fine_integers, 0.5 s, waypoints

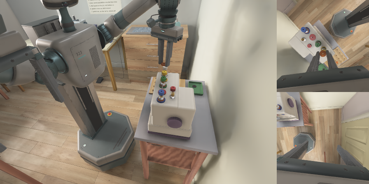R 405 -447 471, 0 0 -100, 0 -100 0, 128. L 547 64 362, -1 0 -100, -94 33 1, 29. Base. Camera 710 -507 693, -37 66 -66, 90 43 -7
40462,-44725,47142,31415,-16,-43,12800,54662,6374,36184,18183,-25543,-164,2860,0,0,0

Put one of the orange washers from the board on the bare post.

40459,-44765,47142,31423,-16,-37,12800,57120,-2580,32218,17898,-25819,-72,2293,-3,-8,1
